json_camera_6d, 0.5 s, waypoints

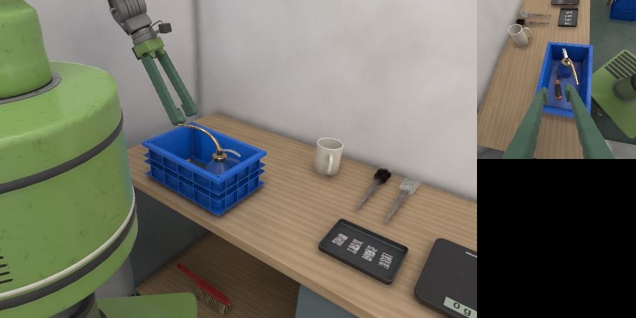R -158 -132 1020, 42 86 28, -40 46 -80, 48. Camera 1387, 3 -87 -50
{"arm": {"position": [-0.158, -0.132, 1.020], "rotation": [0.814, -0.224, -0.535, -0.398, 0.456, -0.796], "gripper": 0.048}}

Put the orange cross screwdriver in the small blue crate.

{"arm": {"position": [-0.161, -0.199, 0.984], "rotation": [0.720, -0.389, -0.574, -0.400, 0.444, -0.802], "gripper": 0.096}}
